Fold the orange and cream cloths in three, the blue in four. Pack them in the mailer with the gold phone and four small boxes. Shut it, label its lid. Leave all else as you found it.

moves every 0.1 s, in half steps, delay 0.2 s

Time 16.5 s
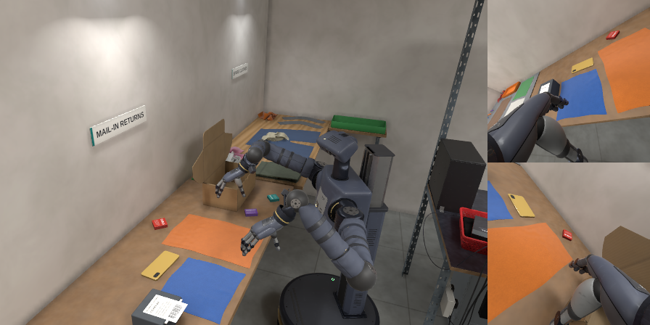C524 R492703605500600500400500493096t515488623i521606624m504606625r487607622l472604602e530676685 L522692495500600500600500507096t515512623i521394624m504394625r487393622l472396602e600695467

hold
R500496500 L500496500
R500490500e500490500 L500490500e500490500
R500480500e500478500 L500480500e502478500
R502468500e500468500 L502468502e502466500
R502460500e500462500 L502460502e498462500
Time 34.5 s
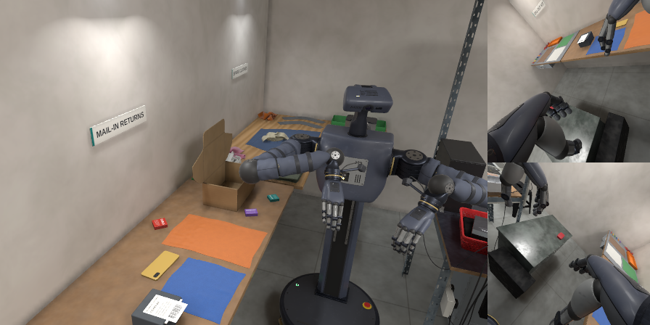C524 R588676519500600500489500401096t515488623i521606624m504606625r487607622l472604602e512646549 L636676483499600500583501555052t515486624i521420625m504419625r488419622l472417609e732650512

B554500499
R498502494 B556500499
B551500500
B541500500
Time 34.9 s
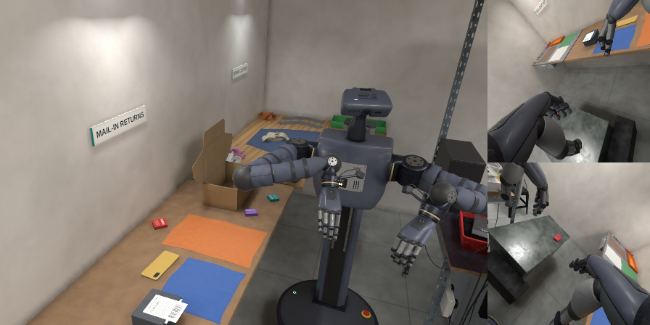C524 R580676499500600500488500401096t515488623i521606624m504606625r487607622l472604602e503646526 L628676463500600500583500555052t515487624i521420625m504419625r488419622l472417609e723650489

B527500500
B512500499
B501500496
B498500489
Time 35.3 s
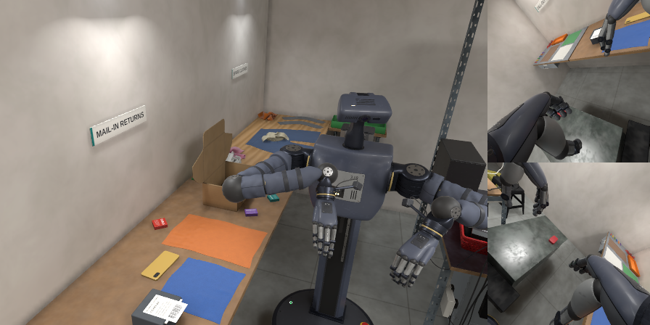C524 R574677484500600501488501401096t515488623i521606624m504606625r487607622l472604602e498646515 L622677448500600500583500555052t515486624i521420625m504419625r488419622l472417609e719650478

B499500481
B500500472
B501500465
R496500500 L496500500 B501500458
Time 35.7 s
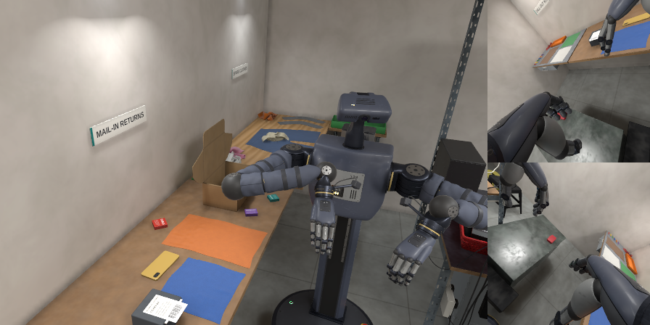C524 R571676487500600500485500401096t515488623i521606624m504606625r487607622l472604602e496646521 L618676449499600500586501552052t515487624i521420625m504419625r488419622l472417609e714650472

B500500451
B499500444
B500500439
B500500434
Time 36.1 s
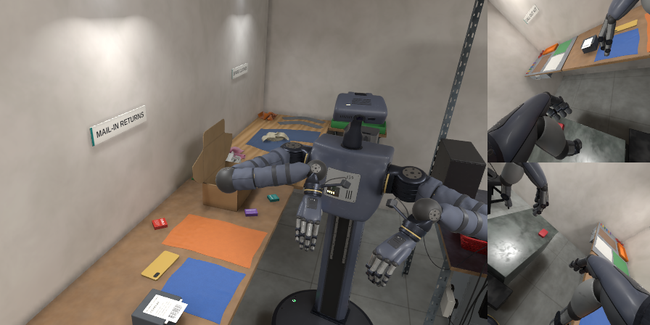C524 R560676493500600500471500404096t515488623i521606624m504606625r487607622l472604602e489646539 L601676449499600500592500540052t515487624i521420625m504419625r488419622l472417609e698650458

B500500430
B500500425
B500500422
L498498502 B500500419
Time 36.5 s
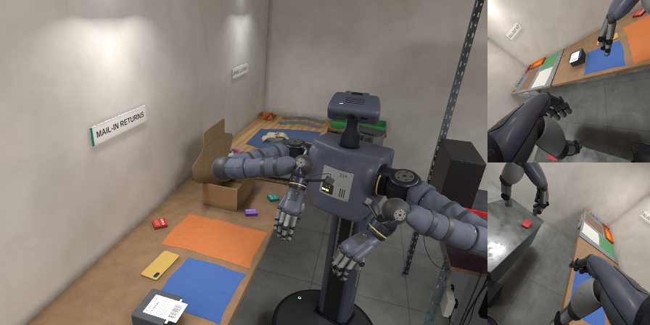C524 R547676503500600500455500411096t515488623i521606624m504606625r487607622l472604602e486646558 L579676453500600500597500523052t515487624i521420625m504419625r488419622l472417609e680650447

B500500418
B500500417
R500500502 B500500417
B500500417
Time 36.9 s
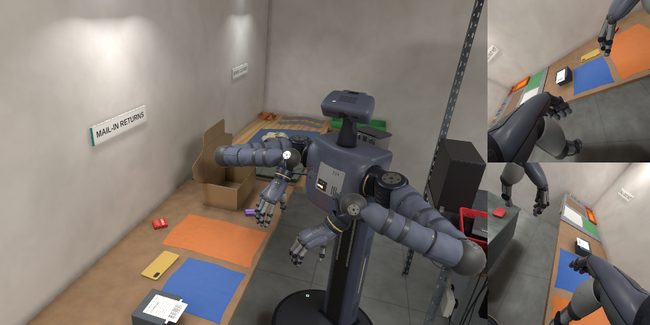C524 R532676521500600500435500424096t515488623i521606624m504606625r487607622l472604602e486646589 L552676465500600500600500499052t515487624i521420625m504419625r488419622l472417609e648650434

B500500418
B500500420
B500500423
L502500500 B500500427
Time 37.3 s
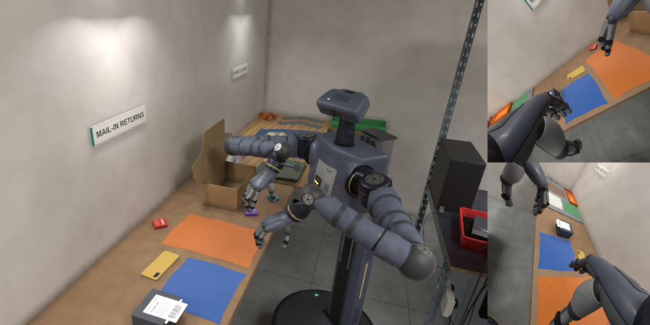C524 R522676546500600500416500445096t515488623i521606624m504606625r487607622l472604602e498646627 L525676486500600500596500471052t515487624i521420625m504419625r488419622l472417609e604650430

B500500432
B500500437
B500500442
R500500498 B500500448
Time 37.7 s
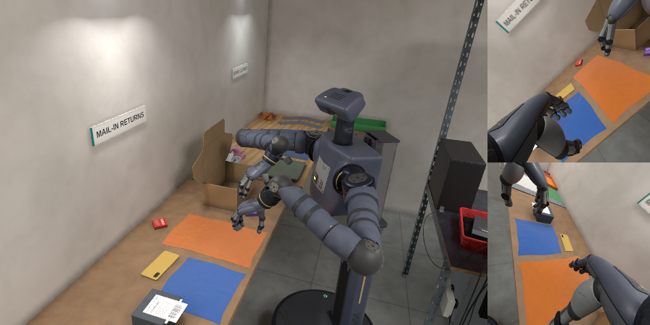C524 R518676566500600500407500464096t515488623i521606624m504606625r487607622l472604602e512646650 L508676507500600500587500452052t515487624i521420625m504419625r488419622l472417609e575650435

B500500455
L502500498 B500500462
B500500469
B500500477
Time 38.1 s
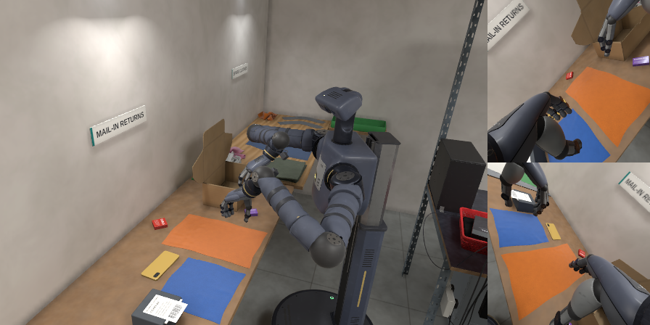C524 R518676580500600500402500479096t515488623i521606624m504606625r487607622l472604602e524646663 L500676523500600500579500439052t515487624i521420625m504419625r488419622l472417609e556650442

L500500498 B500500485
R500500498 B500500492
hold
hold
